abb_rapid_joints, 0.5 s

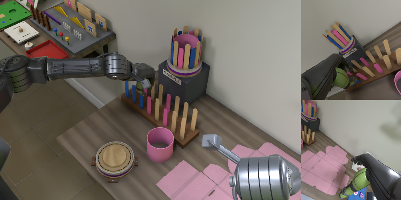R joints 91 66 -53 111 -101 98 -140, 453 -319 399, 0 0 -100, 100 0 0, 96, tips 15 -12 123, 21 106 124, 4 106 125, -13 107 122, -28 104 102. L joints 76 38 -79 82 45 -64 55, 650 212 166, 10 1 -100, -99 -9 -10, 8, tips 16 -29 124, 16 -62 125, 6 -43 74, -10 -40 66, -22 -39 59. Torso joints 428. Base. Camera 72 -393 1015, 48 49 -73, 71 -70 0
T_ROB_R: MoveAbsJ [91.0,66.4,-52.6,111.5,-101.5,98.4,-140.4], vmax, fine, tool0;
T_ROB_R: g_MoveTo 96.0;
T_ROB_R: Set_thumb [15.0,-12.1,123.1];
T_ROB_R: Set_index [21.1,105.6,124.2];
T_ROB_R: Set_middle [4.0,106.3,125.3];
T_ROB_R: Set_ring [-12.5,106.7,121.6];
T_ROB_R: Set_little [-28.1,104.4,102.2];
T_ROB_L: MoveAbsJ [76.3,38.0,-78.8,81.6,44.9,-63.7,55.3], vmax, fine, tool0;
T_ROB_L: g_MoveTo 8.4;
T_ROB_L: Set_thumb [15.5,-29.3,124.2];
T_ROB_L: Set_index [15.6,-62.1,125.1];
T_ROB_L: Set_middle [6.0,-43.3,74.1];
T_ROB_L: Set_ring [-10.1,-40.3,65.8];
T_ROB_L: Set_little [-21.5,-39.0,59.3];
Set_torso [427.7];
Set_base [0.0,0.0,0.0];

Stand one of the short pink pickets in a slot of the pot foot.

T_ROB_R: MoveAbsJ [91.0,66.4,-52.6,111.4,-101.4,98.4,-140.4], vmax, fine, tool0;
T_ROB_L: MoveAbsJ [75.1,36.6,-80.1,77.8,43.5,-60.1,55.7], vmax, fine, tool0;
T_ROB_L: g_MoveTo 7.1;
T_ROB_L: Set_thumb [15.0,-31.5,124.3];
T_ROB_L: Set_index [15.1,-63.0,125.2];
T_ROB_L: Set_middle [6.0,-43.9,74.0];
T_ROB_L: Set_ring [-10.1,-40.3,66.4];
T_ROB_L: Set_little [-21.0,-39.1,59.6];
Set_base [0.0,0.1,0.0];
